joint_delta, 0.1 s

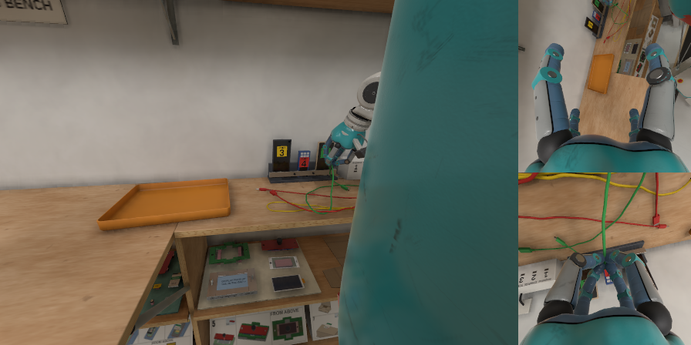R joints -39 49 50 129 57 -87 8, 214 -621 133, 38 -27 -88, 88 -17 44, 4, tips 0 -8 122, 9 0 122, 0 9 123, -8 0 123. L joints 73 45 -20 122 -77 76 -89, 343 41 443, 7 -83 -55, -100 -2 -9, 126, tips 0 73 123, 73 0 123, 0 -73 123, -73 0 123. Torso joints 468. Base. Head -57 20. Camera 126 -78 282, 51 -79 -34, -84 -54 0

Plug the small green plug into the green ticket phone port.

R531507437514449486567496t500501499i496500498m500496498r504500498 B500500500
